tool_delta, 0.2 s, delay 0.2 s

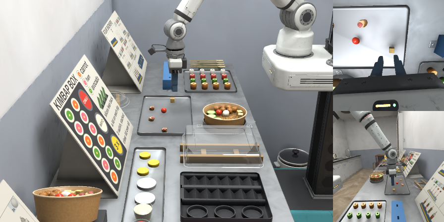R 29 593 1592, 0 100 0, -5 0 100, 26. Base. Camera 664, 0 40 92, 100 0 0

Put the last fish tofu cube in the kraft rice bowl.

R510513522500501507500
